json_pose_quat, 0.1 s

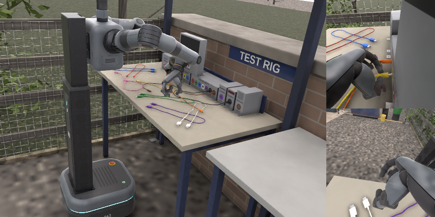R 279 -439 991, 4 -47 -88, -97 18 -14, 18, tips 17 22 108, 26 70 109, 6 44 75, -13 40 67. L 663 214 870, 49 15 -86, 39 -92 6, 0, tips 17 -34 107, 25 -55 109, 6 -45 63, -14 -43 57. Base. Camera -473 -1673 1568, 45 79 -41, 88 -47 7
{"right": {"position": [0.279, -0.439, 0.991], "rotation": [0.136, 0.606, -0.758, 0.201], "gripper": 0.018, "thumb": [0.017, 0.022, 0.108], "index": [0.026, 0.070, 0.109], "middle": [0.006, 0.044, 0.075], "ring": [-0.013, 0.040, 0.067]}, "left": {"position": [0.663, 0.214, 0.870], "rotation": [0.024, -0.943, -0.202, -0.262], "gripper": 0.000, "thumb": [0.017, -0.034, 0.107], "index": [0.025, -0.055, 0.109], "middle": [0.006, -0.045, 0.063], "ring": [-0.014, -0.043, 0.057]}, "base": [0.000, 0.000, 0.000]}

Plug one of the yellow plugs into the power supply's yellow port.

{"right": {"position": [0.280, -0.439, 0.991]}, "left": {"position": [0.665, 0.215, 0.870], "rotation": [0.027, -0.945, -0.206, -0.255], "thumb": [0.018, -0.040, 0.105], "index": [0.025, -0.050, 0.106], "ring": [-0.013, -0.043, 0.057]}}
